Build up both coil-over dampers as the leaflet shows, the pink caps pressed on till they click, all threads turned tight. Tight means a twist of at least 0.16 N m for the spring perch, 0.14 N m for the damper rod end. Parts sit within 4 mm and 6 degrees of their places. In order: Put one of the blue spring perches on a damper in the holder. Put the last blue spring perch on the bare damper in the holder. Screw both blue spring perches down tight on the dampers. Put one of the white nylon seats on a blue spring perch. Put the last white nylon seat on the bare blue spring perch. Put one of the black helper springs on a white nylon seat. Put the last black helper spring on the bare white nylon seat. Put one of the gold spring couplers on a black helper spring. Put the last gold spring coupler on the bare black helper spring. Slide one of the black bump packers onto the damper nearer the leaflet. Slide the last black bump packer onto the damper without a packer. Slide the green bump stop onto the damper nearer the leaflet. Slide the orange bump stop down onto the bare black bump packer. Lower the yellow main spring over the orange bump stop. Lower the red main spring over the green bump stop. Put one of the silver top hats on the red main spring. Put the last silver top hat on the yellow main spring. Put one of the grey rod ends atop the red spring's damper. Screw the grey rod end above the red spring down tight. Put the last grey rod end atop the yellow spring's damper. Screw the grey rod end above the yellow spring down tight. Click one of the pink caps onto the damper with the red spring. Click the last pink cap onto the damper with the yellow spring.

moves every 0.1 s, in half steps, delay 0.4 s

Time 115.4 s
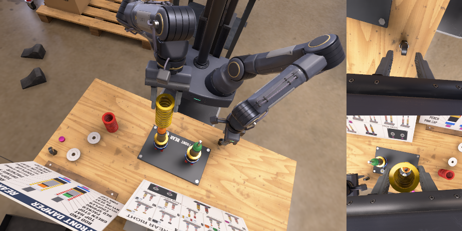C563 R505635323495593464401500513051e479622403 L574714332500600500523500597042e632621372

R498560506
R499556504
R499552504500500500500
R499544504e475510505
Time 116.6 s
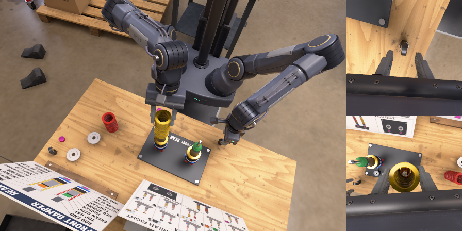C563 R505663323495593463401500513051e465625409 L574714332500600500523500597042e632621371

hold
R499498504
Re495506496
R501498506
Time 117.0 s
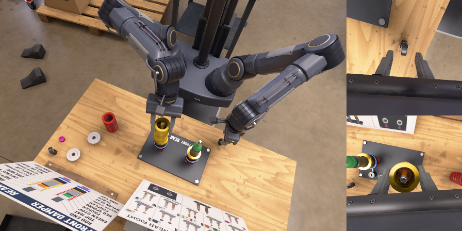C563 R505674323495593463401500513051e463626409 L573714332500600500523500597042e632621371

R502494520
R502486541
R490480565
R473482576500502500500
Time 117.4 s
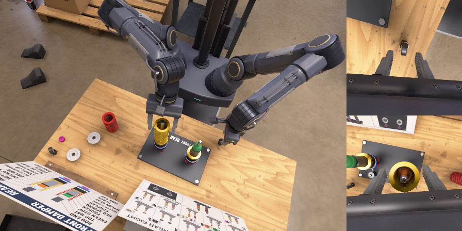C563 R505674323495593463401500513071e463627409 L574714332500600500523500597042e632621371

R444498560500504500500e476484576
R421518533500504500500e471498559
R407536518501504498500
R411544517501504498500
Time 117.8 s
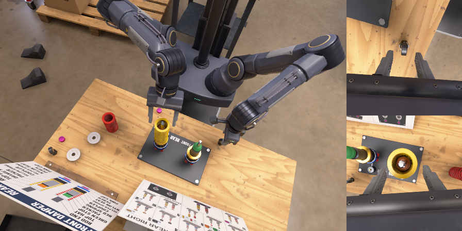C563 R503671333495593463401500514071e460622421 L574714332500600500523500597042e632621371

R416548516500506500500
R416550516
R413552516500504500500e477514528
R413554516502506501500e475518524
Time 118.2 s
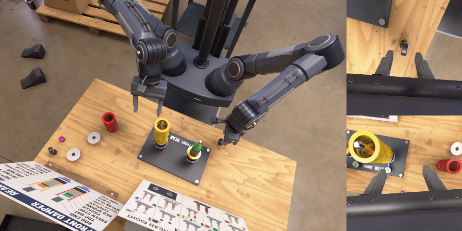C563 R489675340494593463401500516071e456621431 L573714332500600500523500597042e632621371

R418552515500506500500e476516519
R420550514499504502500e477516518
R430546515499504502500
R449536512
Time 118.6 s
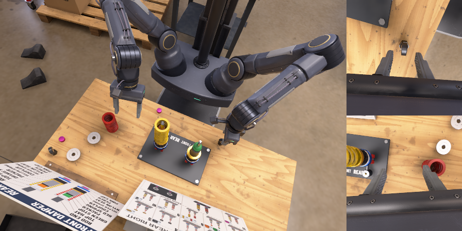C563 R470686343493593463402500519071e452623439 L573714332500600500523500597042e632621371

R474518507
hold
R502498501
hold
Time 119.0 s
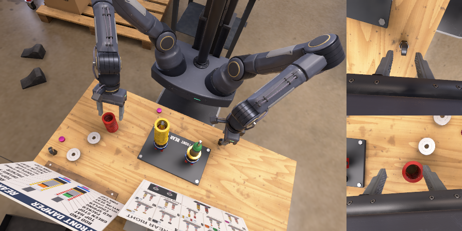C563 R453698346492593463403500523071e447626443 L573714332500600500523500597042e632621371

hold
hold
hold
R501498498
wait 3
R503518503
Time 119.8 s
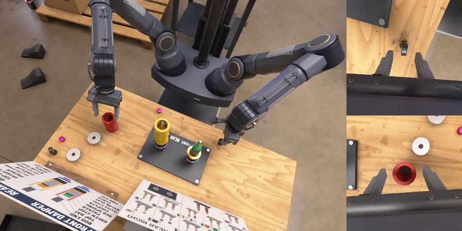C563 R450700346491593463403500523071e446627443 L573714332500600500523500597042e632621371

R503540503
R502550504
R500544503500500500470
R502530501
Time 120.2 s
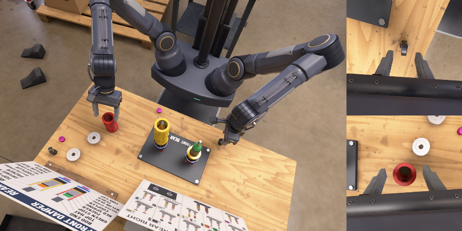C563 R450700346491593463403500523071e446628443 L573714332500600500523500597042e632621371

R502512501
hold
R500498503
hold
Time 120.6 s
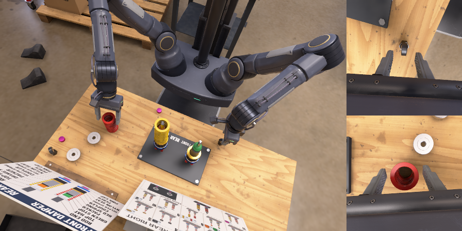C563 R450709346491593464403500523071e444630441 L573714332500600500523500597042e632621371

hold
R500492503
R503480503e500500503
R513456503
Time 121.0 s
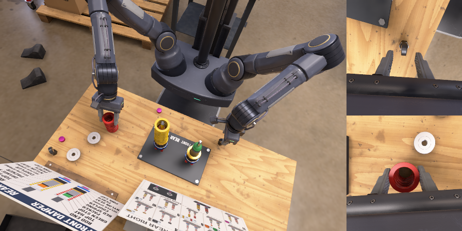C563 R450711346491593463403500523052e444630441 L573714332500600500523500597042e632621371

R527438505
R552428507
R575432510500502500500
R589436512
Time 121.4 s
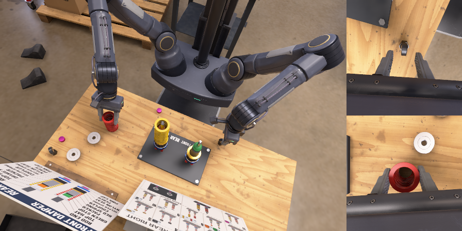C563 R451708347491593464403500523052e444629442 L573714332500600500523500597042e632621371

R593440513e531476500
R592444511
R590444510
R590444505
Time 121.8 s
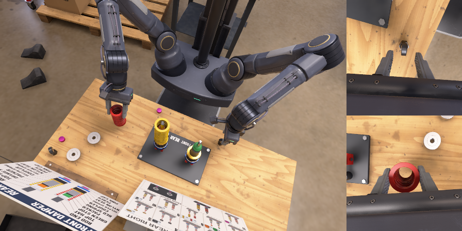C563 R463695348491593464403500524052e450624444 L573714332500600500523500597042e632621371

R591442497500502500500
R590442489
R589442483e511504436
R584442477e516508428
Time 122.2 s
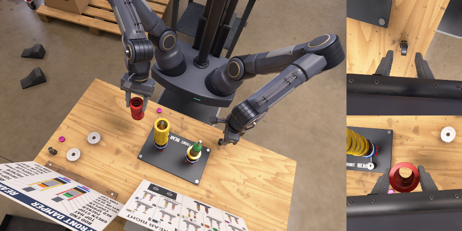C563 R483683350491593464403500524052e457619443 L573714332500600500523500597042e632621371

R582442470e527508421
R582442461498502499500
R578442453
R573444449
